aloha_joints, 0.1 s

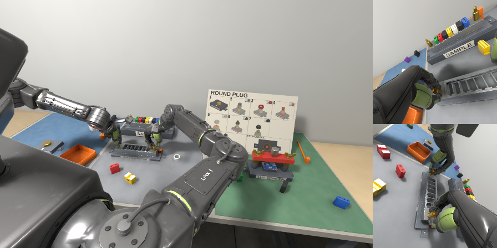R joints 79 19 -82 78 96 -59 -30, 515 40 946, 0 -1 -100, 12 99 -1, 7, tips 15 34 124, 24 57 125, 6 55 125, -9 41 57, -21 40 52. L joints 102 45 -115 121 53 -85 114, 471 210 945, 1 -1 -100, -85 -53 -1, 7, tips 16 -33 124, 24 -54 125, 6 -56 126, -10 -41 59, -21 -40 53. Torso joints 432. Base. Camera -27 -326 1463, 79 31 -52, 37 -93 2
[1.787, 0.783, -2.005, 2.110, 0.931, -1.478, 1.997, 0.08, 0.016, -0.033, 0.124, 0.024, -0.054, 0.125, 0.006, -0.056, 0.126, -0.010, -0.041, 0.059, -0.021, -0.040, 0.053, 1.387, 0.328, -1.434, 1.353, 1.682, -1.035, -0.518, 0.07, 0.015, 0.034, 0.124, 0.024, 0.057, 0.125, 0.006, 0.055, 0.125, -0.009, 0.041, 0.057, -0.021, 0.040, 0.052, 0.432, 0.000, 0.000, 0.000]

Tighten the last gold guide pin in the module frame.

[1.808, 0.903, -2.035, 2.158, 0.850, -1.247, 1.675, 0.00, 0.015, -0.044, 0.121, 0.022, -0.049, 0.123, 0.006, -0.049, 0.122, -0.010, -0.042, 0.056, -0.021, -0.041, 0.052, 1.431, 0.383, -1.528, 1.524, 1.417, -0.907, 0.044, 0.00, 0.016, 0.046, 0.121, 0.022, 0.051, 0.123, 0.006, 0.049, 0.122, -0.010, 0.042, 0.057, -0.021, 0.040, 0.052, 0.433, 0.000, 0.000, 0.000]
